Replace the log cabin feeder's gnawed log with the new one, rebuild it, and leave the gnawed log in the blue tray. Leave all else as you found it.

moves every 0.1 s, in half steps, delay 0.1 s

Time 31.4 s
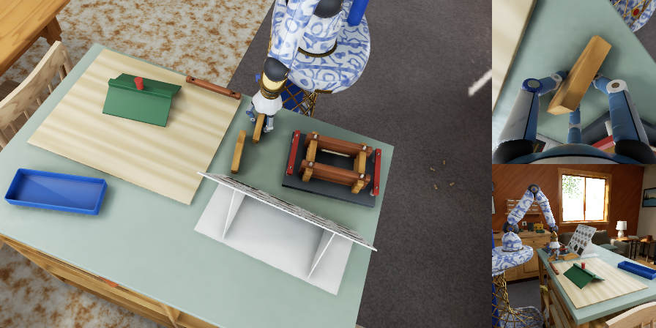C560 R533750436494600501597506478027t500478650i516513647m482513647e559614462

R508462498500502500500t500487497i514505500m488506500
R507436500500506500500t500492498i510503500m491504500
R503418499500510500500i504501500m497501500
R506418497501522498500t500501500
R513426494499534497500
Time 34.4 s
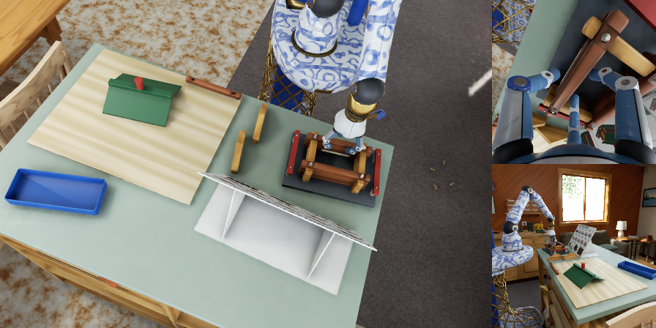C560 R589734407501600505477505403050t500467647i529517647m471517647e590613461

hold
Rt500509503i493495501m508495501
Rt500508503
Rt500509502i492495500m509495500
Rt500514499i490494499m509495499
Rt500515498i491494499m511493498
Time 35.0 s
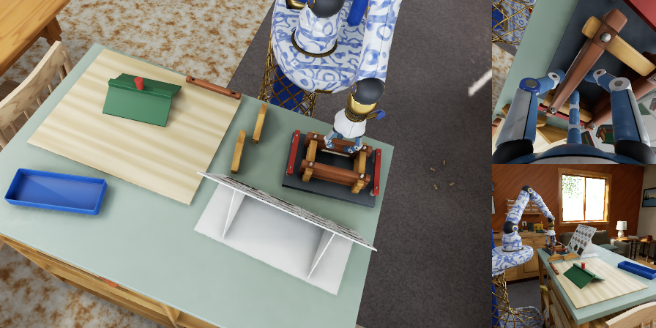C560 R589734407501600505477505403033t500477650i522513648m479513648e589613461

Rt500515497i491493499m510492497
Rt500519494i491491497m511489495
Rt500523490i489488494m511486492
Rt500526487i489485493m509484493
Rt500526486i491483493m508482493
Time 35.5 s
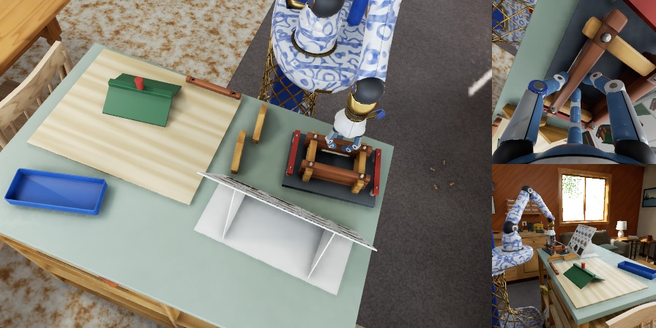C560 R589733407501600505477505403022t500482651i516513648m485512648e589613461

hold
hold
hold
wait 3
R500490500
R498472499
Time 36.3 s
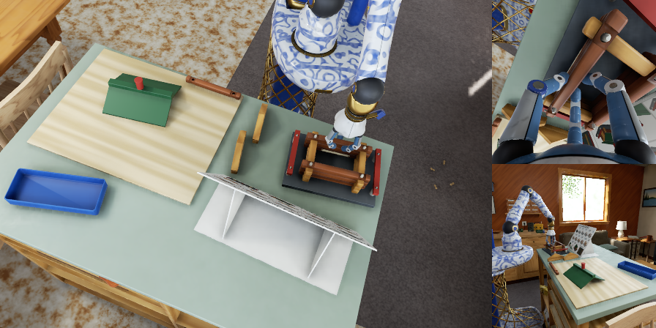C560 R589734407501600505477505403022t500483650i516513648m485512648e589613461

R497448501
R491434504
R462440518
R428456533
R410474540499500502500
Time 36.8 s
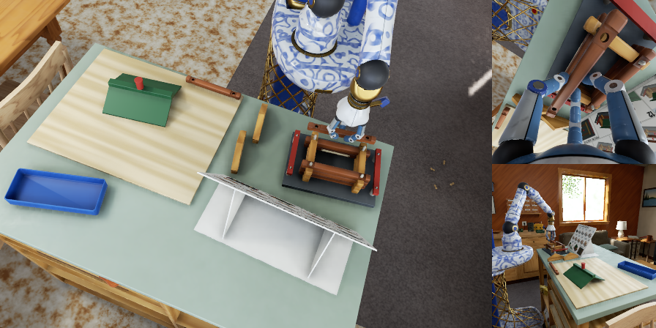C560 R586720409501600505477505403022t500483650i516513648m485512648e586608470

R405490545
R402502545
R402508543500500500500
R402512543
R402514545
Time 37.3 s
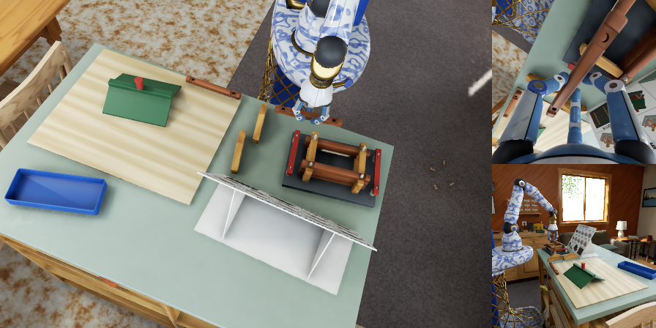C560 R561717420502600503477504403022t500483650i516513648m485512648e578604479

R403516544499500502500
R403520544
R405524545
R405526545
R406528543499500502500
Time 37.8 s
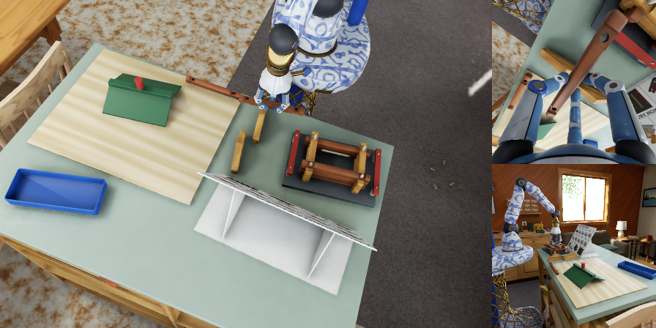C560 R535721432502600503477503403022t500483650i516513648m485512648e570604478

R404530542498500503500
R405534540
R410540540
R413548540499500502500
R418556538
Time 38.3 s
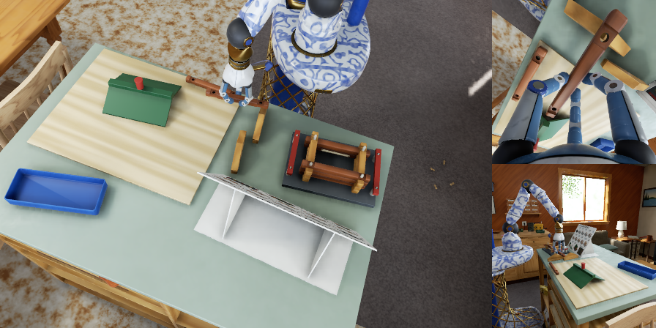C560 R510730444501600502477502403022t500483650i516513648m485512648e558609472

R438568527
R464574514499500502500
R485562505
R497538501
R503518499
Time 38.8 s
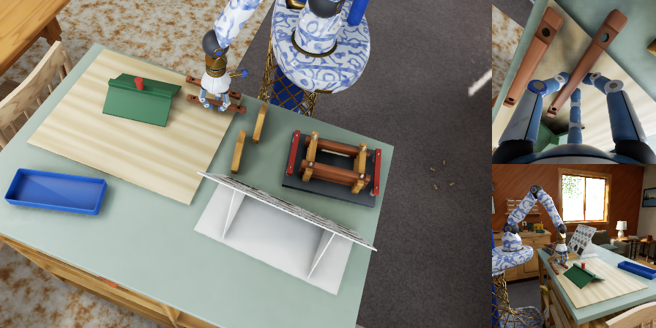C560 R496746451501600502477502403022t500483650i516513648m485512648e542619466

hold
hold
Rt500505498i499498499m505493497
R501506498t500500501i499500500m501500500
Rt500499500i501500500m499500500
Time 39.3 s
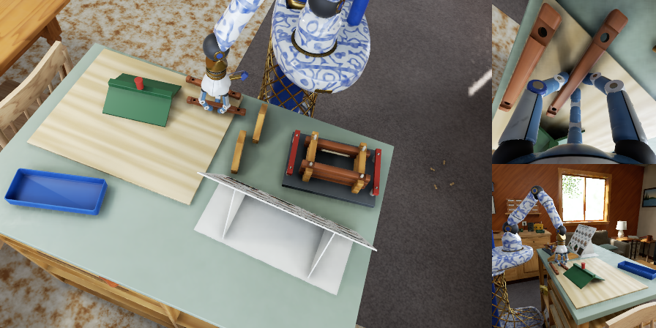C560 R496748451500600501477501403023t500482650i516513648m485513648e541620465

R501504498t500499499i502500500m498500500
R502504497t500498499i503500500m497500500
R500500496t500498500i503501500m497501500
R499482495t500492498i507502499m492502499
R501462491t500489497i509503499m489503499
